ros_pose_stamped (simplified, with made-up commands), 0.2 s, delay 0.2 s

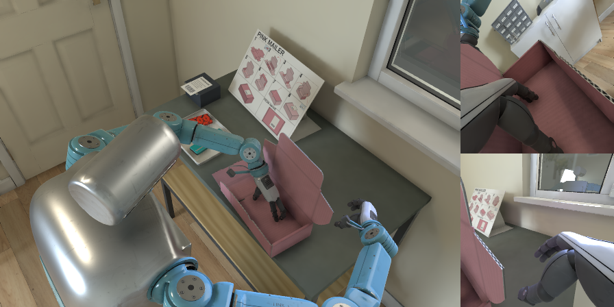R 633 -211 139, -6 62 -78, 98 20 9, 65, tips 15 7 124, 21 87 126, 4 87 125. L 525 13 14, 1 -3 -100, -4 100 -3, 96, tips 16 12 123, 21 -100 126, 4 -106 124. Base. Camera -59 -551 1173, 41 54 -74, 79 -61 0
right_pose: {position: {x: 0.6335, y: -0.2109, z: 0.1394}, orientation: {x: -0.586, y: -0.739, z: -0.241, w: 0.228}}
right_gripper: {position: 0.0647}
right_thumb: {thumb_x: 0.0147, thumb_y: 0.0072, thumb_z: 0.1243}
right_index: {index_x: 0.0208, index_y: 0.0869, index_z: 0.1256}
right_middle: {middle_x: 0.0038, middle_y: 0.0868, middle_z: 0.1251}
left_pose: {position: {x: 0.5250, y: 0.0131, z: 0.0143}, orientation: {x: -0.021, y: 1.000, z: -0.013, w: 0.005}}
left_gripper: {position: 0.0960}
left_thumb: {thumb_x: 0.0165, thumb_y: 0.0121, thumb_z: 0.1231}
left_index: {index_x: 0.0212, index_y: -0.1005, index_z: 0.1259}
left_middle: {middle_x: 0.0039, middle_y: -0.1056, middle_z: 0.1241}
base: {forward: 0.0000, left: 0.0000, turn_left: 0.000}

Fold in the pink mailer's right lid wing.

right_pose: {position: {x: 0.6430, y: -0.1741, z: 0.1382}, orientation: {x: -0.621, y: -0.684, z: -0.257, w: 0.286}}
right_gripper: {position: 0.0644}
right_thumb: {thumb_x: 0.0148, thumb_y: 0.0071, thumb_z: 0.1243}
right_index: {index_x: 0.0208, index_y: 0.0871, index_z: 0.1256}
right_middle: {middle_x: 0.0039, middle_y: 0.0870, middle_z: 0.1251}
left_pose: {position: {x: 0.5240, y: 0.0160, z: 0.0029}, orientation: {x: -0.020, y: 1.000, z: -0.007, w: 0.001}}
left_thumb: {thumb_x: 0.0151, thumb_y: 0.0086, thumb_z: 0.1239}
left_index: {index_x: 0.0212, index_y: -0.1026, index_z: 0.1252}
left_middle: {middle_x: 0.0039, middle_y: -0.1036, middle_z: 0.1251}
base: {forward: 0.0000, left: -0.0001, turn_left: 0.000}
